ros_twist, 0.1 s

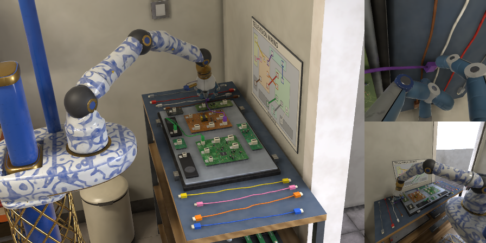R 598 417 23, 13 33 -94, 33 88 35, 38, tips 0 28 102, 23 13 147, -23 13 146. Base. Camera 118 -1570 1053, 15 86 -49, 98 -21 -6

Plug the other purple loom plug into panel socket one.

twist: {linear: {x: -0.001, y: 0.006, z: -0.030}, angular: {x: 0.04, y: 0.03, z: -0.05}}
gripper: {position: 0.038}
thumb: {thumb_x: 0.000, thumb_y: 0.000, thumb_z: 0.000}
index: {index_x: 0.000, index_y: 0.000, index_z: 0.000}
middle: {middle_x: 0.000, middle_y: 0.000, middle_z: 0.000}
cmd_vel: {linear: {x: 0.000, y: 0.000}, angular: {z: 0.00}}
